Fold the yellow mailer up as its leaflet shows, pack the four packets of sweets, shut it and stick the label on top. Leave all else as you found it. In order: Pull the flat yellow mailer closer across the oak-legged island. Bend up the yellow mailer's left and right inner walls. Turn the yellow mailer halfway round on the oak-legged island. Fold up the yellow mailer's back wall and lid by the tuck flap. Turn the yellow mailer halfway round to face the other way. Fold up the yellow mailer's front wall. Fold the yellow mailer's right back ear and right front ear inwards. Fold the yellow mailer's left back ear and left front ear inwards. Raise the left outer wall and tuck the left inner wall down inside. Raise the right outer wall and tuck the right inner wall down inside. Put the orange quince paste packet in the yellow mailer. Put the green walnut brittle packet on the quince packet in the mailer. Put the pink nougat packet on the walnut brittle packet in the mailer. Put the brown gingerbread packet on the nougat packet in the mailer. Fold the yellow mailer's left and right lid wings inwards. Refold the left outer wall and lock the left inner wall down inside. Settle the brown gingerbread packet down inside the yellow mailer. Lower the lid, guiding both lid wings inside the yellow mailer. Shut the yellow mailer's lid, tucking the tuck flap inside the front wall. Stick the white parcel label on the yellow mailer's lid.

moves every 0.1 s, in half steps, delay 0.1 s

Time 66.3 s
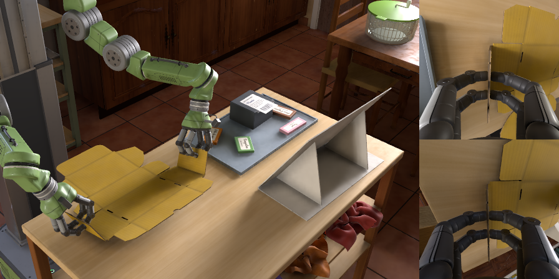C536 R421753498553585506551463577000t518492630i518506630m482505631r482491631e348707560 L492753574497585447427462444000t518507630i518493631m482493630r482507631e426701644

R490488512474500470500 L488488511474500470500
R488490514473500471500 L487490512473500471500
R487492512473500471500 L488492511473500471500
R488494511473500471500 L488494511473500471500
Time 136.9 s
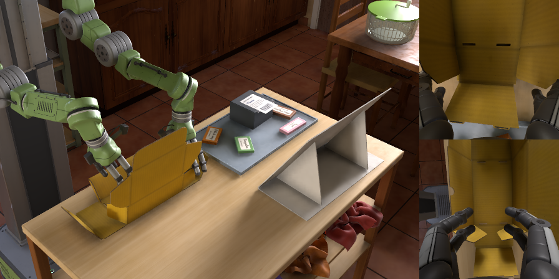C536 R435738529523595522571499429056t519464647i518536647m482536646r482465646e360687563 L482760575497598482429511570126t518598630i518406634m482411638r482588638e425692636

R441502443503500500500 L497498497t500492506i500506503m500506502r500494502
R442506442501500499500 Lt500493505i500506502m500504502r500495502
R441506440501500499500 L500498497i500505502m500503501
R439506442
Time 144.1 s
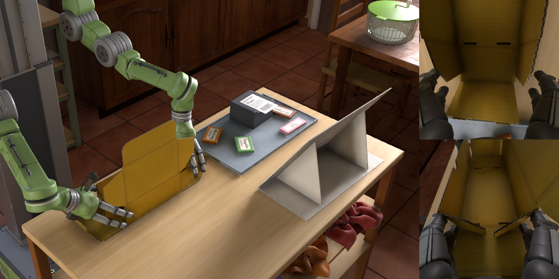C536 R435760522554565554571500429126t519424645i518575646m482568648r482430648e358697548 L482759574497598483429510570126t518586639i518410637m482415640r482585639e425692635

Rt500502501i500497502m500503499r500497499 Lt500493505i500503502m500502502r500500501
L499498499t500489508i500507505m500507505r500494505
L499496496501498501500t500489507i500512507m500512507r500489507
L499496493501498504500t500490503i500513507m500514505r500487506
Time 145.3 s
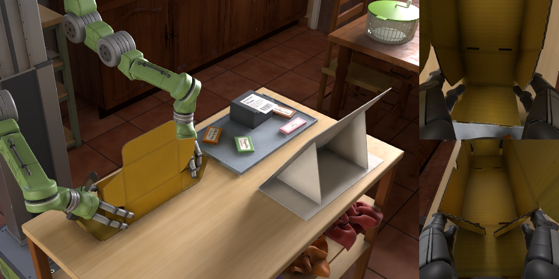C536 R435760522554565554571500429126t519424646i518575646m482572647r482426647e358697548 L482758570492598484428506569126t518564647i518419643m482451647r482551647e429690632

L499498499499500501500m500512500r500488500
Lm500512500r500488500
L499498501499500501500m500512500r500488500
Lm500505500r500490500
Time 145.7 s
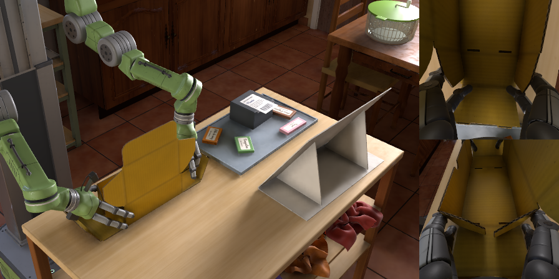C536 R435760522554565554571500429126t519424646i518575646m482572647r482426647e358697548 L482758570492598483428506569126t518571647i518419643m482464647r482539647e429689631

L499498501500500503500m500505500r500495500
Lt500490501i500510504m500505499r500496499
Lt500479502i500526508m500519495r500483495
L499498501499500501500t500470502i500541509m500531489r500470490
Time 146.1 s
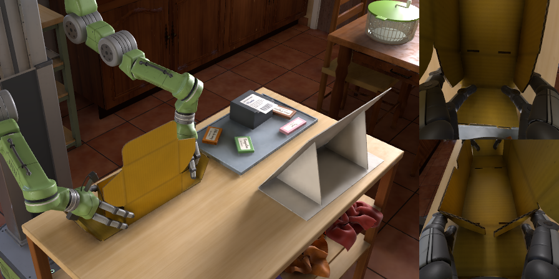C536 R435760522554565554571500429126t519424646i518575646m482572647r482426647e358697548 L482757570490598483428505569119t518562648i518427646m482474645r482528645e430689631

Lt500471500i500541505m500531487r500469488
L499498501t500477499i500533501m500522491r500478491
Lt500475494i500528495m500517494r500482494
L497498500499500501500t500474492i500525491m500524492r500475491
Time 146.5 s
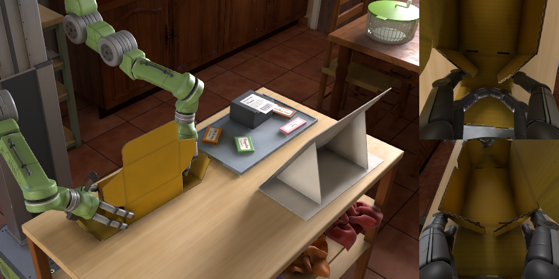C536 R435760522554565554571500429126t519424646i518575646m482572647r482426647e358697548 L482757570490598483428505569057t518536648i518464651m482496638r482507639e430689631

Lt500479493i500518490m500528492r500471491
L497498500499500501500t500494499i500503496m500521496r500477495
Lt500507504i500488502m500497502r500500501
L499498501499500501500t500511504i500484504m500479500r500518499
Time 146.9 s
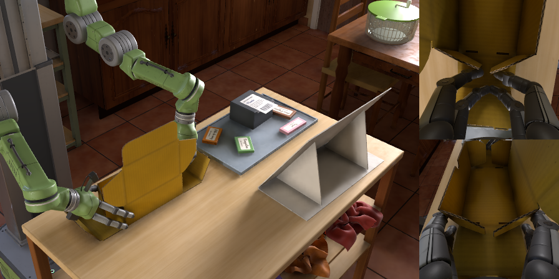C536 R435760522554565554570500429126t519424646i518575646m482572647r482426647e358697548 L481757570489598482428504569019t518516642i518481643m482496647r482506647e430689631

L499498501
L497498500t500500501i500495500m500496500r500504500
L497498500499500501500t501498500m500522498r500478498
Lt501499500i500498500m500524499r500476499
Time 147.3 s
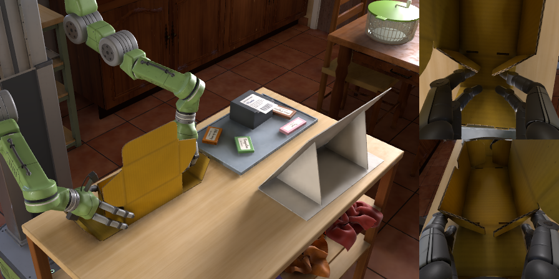C536 R435760522554565554570500429126t519424646i518575646m482572647r482426647e358697548 L481757570488597481428504569041t518524646i518468646m482482646r482518646e430689631

L499498501499500501500i500497500m500516499r500483499
Lt500501500r500492498
L497498500i500497500m500508497r500492497
L497498500499500501500r500493497
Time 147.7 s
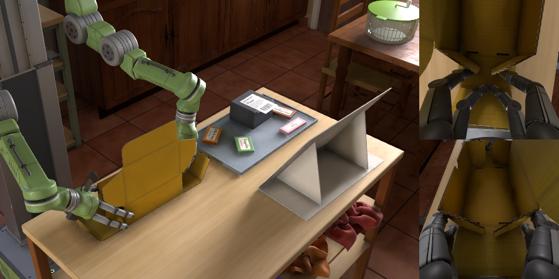C536 R435760522554565554571500429126t519424646i518575646m482572647r482426647e358697548 L481757570487597481428504569044t518525646i518465646m482494649r482506649e430689631

L497498500
Lm500507497
hold
Lt500501500
hold
L497498500
L496500493500502503500t500501501m500500499r500500499
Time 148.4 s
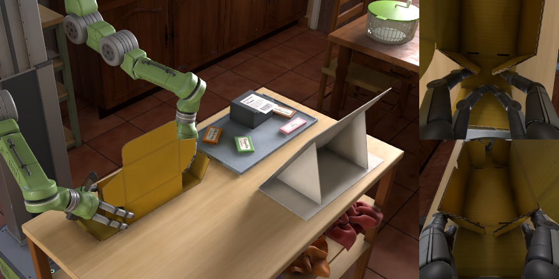C536 R435760522554565554571500429126t519424646i518575646m482572647r482426647e358697548 L481757569486597480428504569046t518526646i518464646m482494649r482506649e431689631

L492502483500504506500t500504500i500502500m500486499r500515499
L488502478497506506500t500507500i500503500m500476498r500525498
L486502480497504506500t500507500m500476498r500525498
R500498503 L484500480496502507500t500506501i500503501
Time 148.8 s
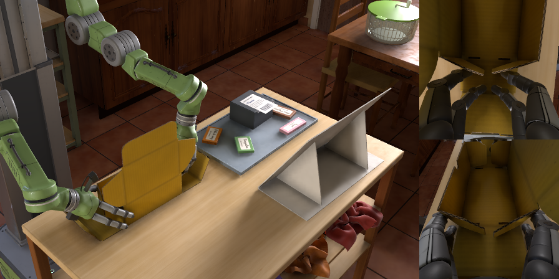C536 R435760522554565554571500429126t519424646i518575646m482572647r482426647e358697548 L479758565482596480430502571049t518531646i518467646m482475647r482525647e433688629

L479500481494502505500
L478500482494500505500i500500501r500503500
L479500484494500505500t501503500
L479502484494500505500t501502500m500499500
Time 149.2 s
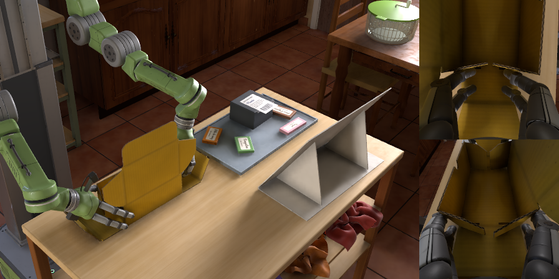C536 R435760522554565554571500429126t518424645i518575645m482572647r482426647e358697548 L476758562478595477430501571050t518534647i518468647m482468646r482533646e432688628

L479502484496500504500i500499500
L486500488497500503500
L492498494t501500500
Li500498500
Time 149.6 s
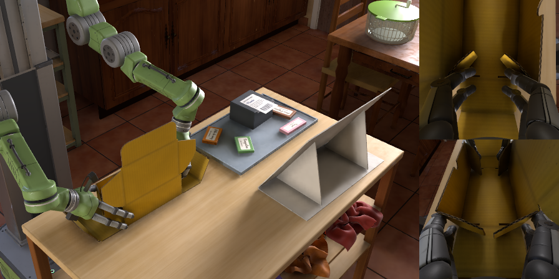C536 R435761522554564554571500429126t518423645i518576645m482572647r482426647e358697548 L473758559475593474430501571050t519535647i518468647m482467646r482533646e432688627

Lt500499500
hold
L499498501i500497500
L505498509502500496500
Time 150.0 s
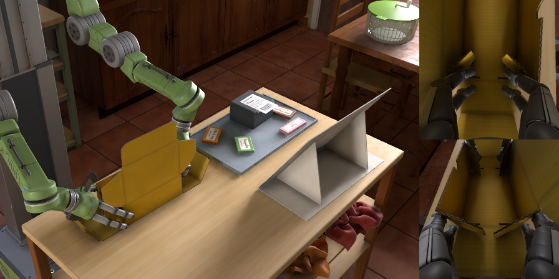C536 R435760522554564554571500429126t518423645i518576645m482572647r482426647e358697548 L473758559476593474430501571049t519533647i518468647m482467646r482533646e432688627

L514498517503500494500
L521498522506500495500i500497500
L522498523506500495500i500497500
L522498523506500495500
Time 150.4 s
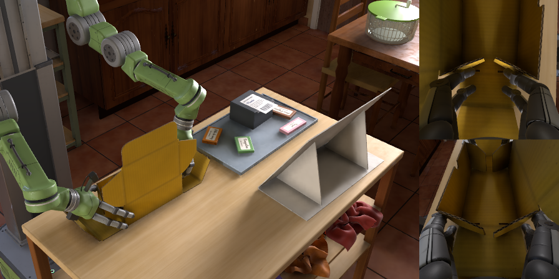C536 R435760522554565554571500429126t518423645i518576645m482572647r482426647e358697548 L478758563479595477430502571052t519533647i518466647m482467646r482533646e433688628

L522494526504500493500t499500500i500501500
L517468533503494492500
L516440543502486493500
L513430543500472500500
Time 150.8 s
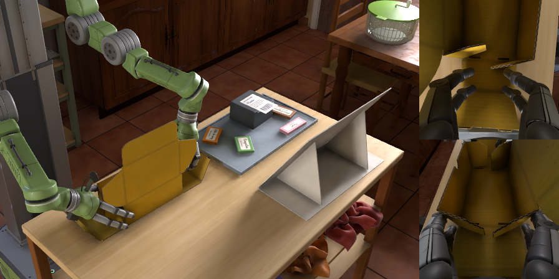C536 R435760522554565554571500429126t519424645i518575646m482572647r482426647e358697548 L482750571486596478425504566051t518533647i518466647m482467646r482533646e431686632

L510434537500458508500t501500500
L512438533500448514500
L515444530500446517500
L516460526500448517500
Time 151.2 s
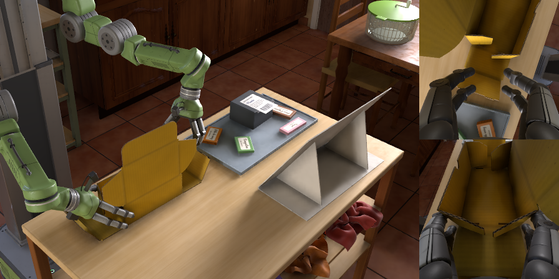C536 R435760522554565554571500429126t519424645i518575646m482572647r482426647e358697548 L485738576486595472408497538051t519533647i518467647m482467646r482533646e429680637

L519476520502448517500
L519486518504448518500
L521490516504448518500
L524490516504450516500
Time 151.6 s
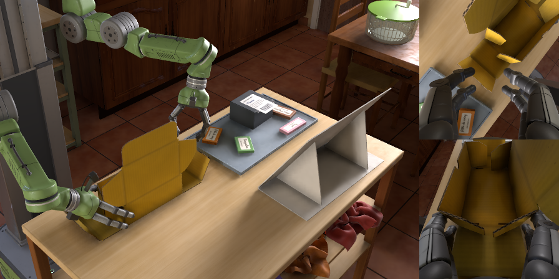C536 R435760522554565554571500429126t519424645i518575646m482572647r482426647e358697548 L490735581485594468402483495051t519533647i518467647m482467646r482533646e432676639

L521492516504452516500
L512494510501468510500
L504498504500488503500
L499498501
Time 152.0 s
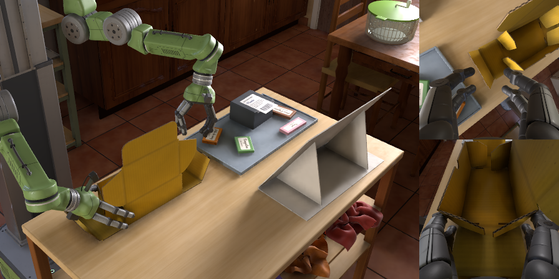C536 R435760522554565554571500429126t519424645i518575646m482572647r482426647e358697548 L493734582486593466405477477051t519533647i518467647m482467646r482533646e433674640

hold
hold
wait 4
Lt500501501i500499501m500498501r500501501
Lt500511503i500490503m500489503r500510503
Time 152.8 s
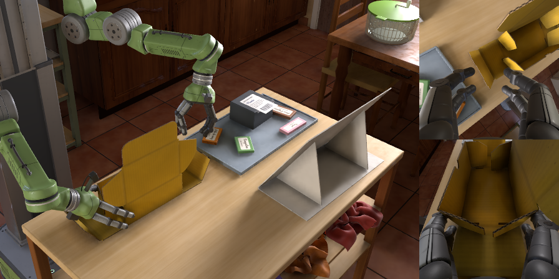C536 R435760522554565554571500429126t519424645i518575646m482572647r482426647e358697548 L493734582486593466405477477051t519533647i518466647m482467647r482533647e433674640

Lt500524503i500475503m500475503r500525503
Lt500535500i500467500m500466500r500533500
Lt500528497i500470497m500470497r500530497
Lt500516497r500519497
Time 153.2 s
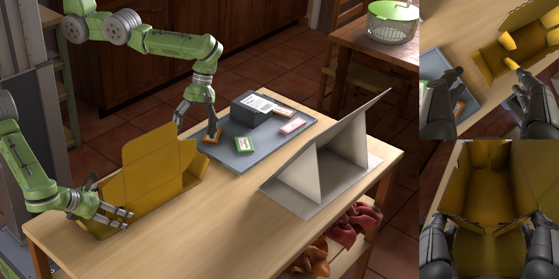C536 R435760522554565554571500429126t519424645i518575646m482572647r482426647e358697548 L493734582486593466405477477123t519570648i518431648m482431648r482569648e433674640

Lt499507498r500509498
Li500497499
hold
L499498501501498501500t500489500i500504500m500505500r500495500
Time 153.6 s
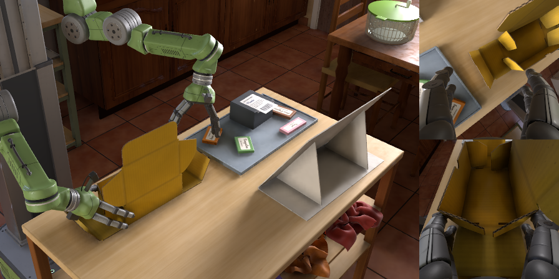C536 R435760522554565554571500429126t519424645i518575646m482572647r482426647e358697548 L493734582486593466405477477126t518574647i518427647m482427647r482574647e433674640

L499502501501494501500t500487500i500510500m500511500r500489500
L501506501500492503500i500511500m500512500r500489500
L501506501500492503500t500493499i500510499m500511499r500490499
L503506503500492503500t500494499i500510499m500511499r500490499
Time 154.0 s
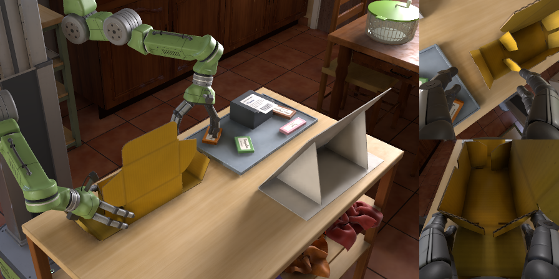C536 R435760522554565554571500429126t519424645i518575646m482572647r482426647e358697548 L493735582485593466407475472106t518561647i518439647m482440647r482561647e434674640

L503508503500492503500t500495500i500511500m500511500r500489500
L503506503500490503500t500495500i500512500m500513500r500488500
L501506501501490504500t500494501i500512499m500513496r500487498
L501508501501492504500t500493500i500512495m500512492r500488494
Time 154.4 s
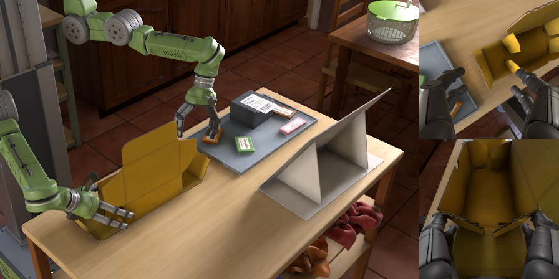C536 R435760522554565554571500429126t519424645i518575646m482572647r482426647e358697548 L494737582485593466410473465082t518552647i518454646m482457644r482545645e435675640

L503508500500492503500t500492500i500512489m500513486r500487488
L503506503500492503500t500492498i500512485m500511488r500488486
L503506503500492503500t500491494i500511489m500510492r500489490
L501506501501492501500t500491491i500509494m500503497r500496495
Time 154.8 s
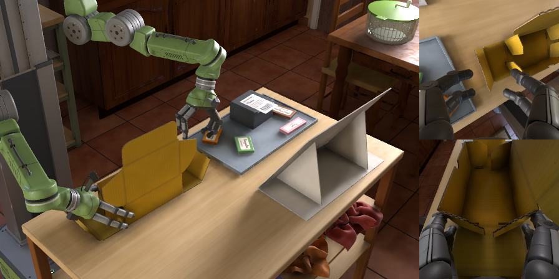C536 R435760522554565554571500429126t519424645i518575646m482572647r482426647e358697548 L495739582485592465413470460055t518541643i518470631m482471631r482529631e436675639

L501506501501490501500t500490487i500503498m500503499r500498498
L501506501500490503500t500489490i500503500m500502500r500497500
L501508501500492503500t500491493r500497500
L501506501500492503500t500497501i500503499m500502499
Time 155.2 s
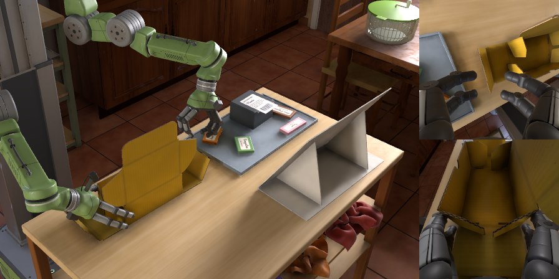C536 R435760522554565554571500429126t519424645i518575646m482572647r482426647e358697548 L496740582485592465417469454039t518528631i518474631m482473631r482527631e436675639

L501506501500492503500t500502504i500506498m500506498r500494498
L501506501500492503500t500503500i500500499m500501500r500499500
L501506501500492503500t500499497i500498501m500499501
L504506502501490504500t500497496i500497501r500502501
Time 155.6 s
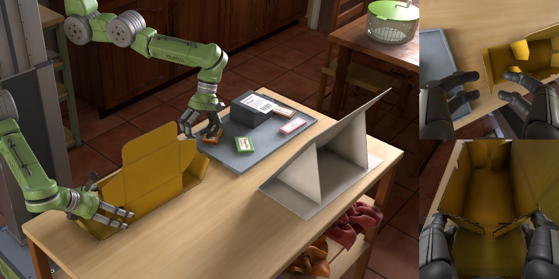C536 R435760522554565554571500429126t519424645i518575646m482572647r482426647e358697548 L496742582485592464421467449039t518530632i518475630m482475630r482525630e437676639

L504506502501490504500
L501506501500492503500t500497499r500501500
L501506501500492503500t500498500
L501508501500492503500
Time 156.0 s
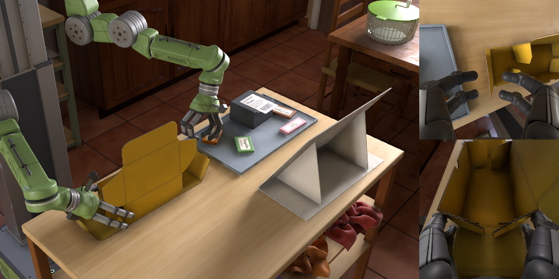C536 R435760522554565554571500429126t519424645i518575646m482572647r482426647e358697548 L497744582485592463425465444037t518527630i518474630m482474631r482526631e438676639

L503506503500492503500
L503506503500490503500
L501506501501490501500
L501508501501492501500
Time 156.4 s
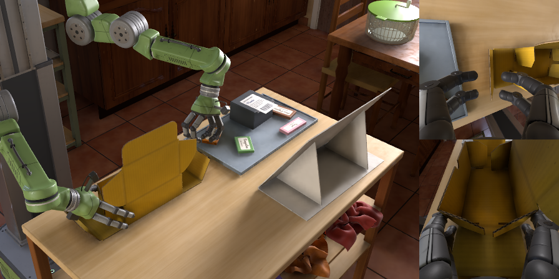C536 R435760522554565554571500429126t519424645i518575646m482572647r482426647e358697548 L498746582485592463430464439036t518526630i518474630m482474631r482526631e438676639

L501506501500492503500
L501504501500492503500
hold
Le500554500
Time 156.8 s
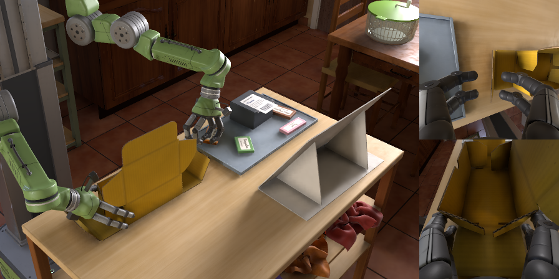C536 R435760522554565554571500429126t519424645i518575646m482572647r482426647e358697548 L499747582485591462433463436036t518526630i518474630m482474631r482526631e439677639

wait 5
R499496501
hold
hold
hold
Rt500501501i500499501
Rt500501500i500499500
Rt500499500i500501500m500501500r500499500
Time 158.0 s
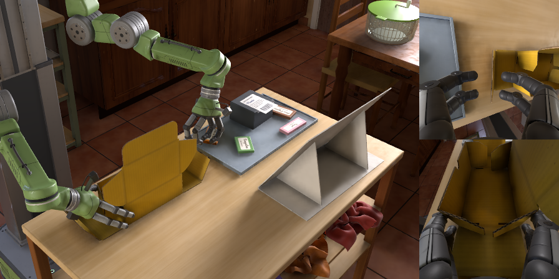C536 R435760522554565554571500429126t519423646i518576646m482572647r482426647e358697548 L499747582486591462433463436036t518526630i518474630m482474631r482526631e439677639

Rt500498499i500501500m500502499r500498499
Rt500498498i500502499m500503498r500497498
Rt500498498i500502499m500503498r500497498
Rt500494496i500506496m500508496r500493496
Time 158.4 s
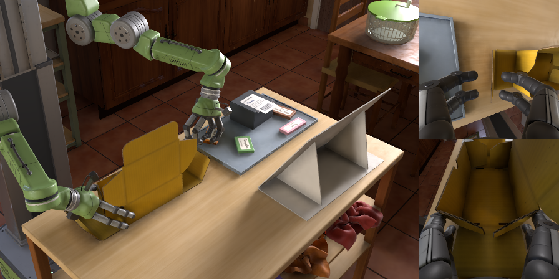C536 R435760522554565554571500429126t519420643i518579644m482575646r482424645e358697548 L499747582485591462433463436036t518526630i518474630m482474631r482526631e439677639

Ri500506496m500507496
Rm500506497
Rt500500499
Rt500502500r500499499
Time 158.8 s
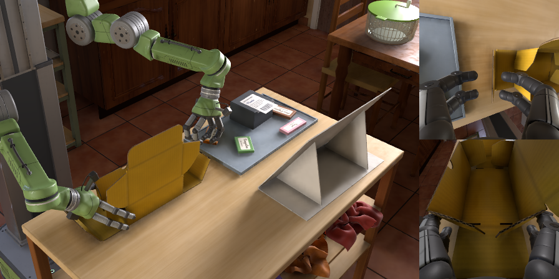C536 R435760522554565554571500429126t519414640i518586640m482582642r482418642e358697548 L499747582486591462433463436036t518526630i518474630m482474631r482526631e439677639

Ri500498501
Rt500502501
Rt499500500m500498501r500502501
Rt500503502i500493503m500493503r500507503
Rt500505503i500490504m500490504r500510504
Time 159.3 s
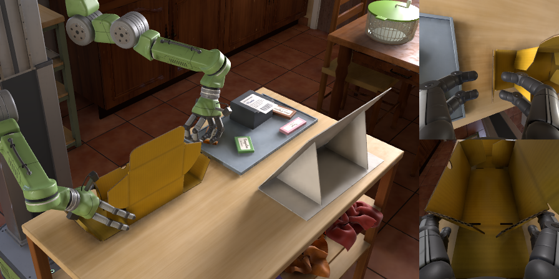C536 R435760522554565554571500429126t518416640i518585640m482580643r482420643e358697548 L499747582486591462433463436036t518526630i518474630m482474631r482526631e439677639

Ri500491504
Rt500507503i500493504m500493503r500507503
Rt500505503
Ri500497502m500498501r500501501
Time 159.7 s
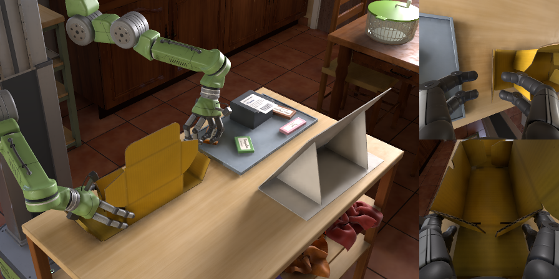C536 R435760522554565554571500429126t518421643i518578643m482571647r482429646e358697548 L499747582486591462433463436036t518526630i518474630m482474631r482526631e439677639

Rm500501501
Rt500501501i500498501m500502500r500498500
Ri500499501m500502500r500498500
Rm500502499r500498499 L497500500t500498500i500502500m500502500r500498500
Rt500501500 L493512496t500495500i500505500m500505500r500495500
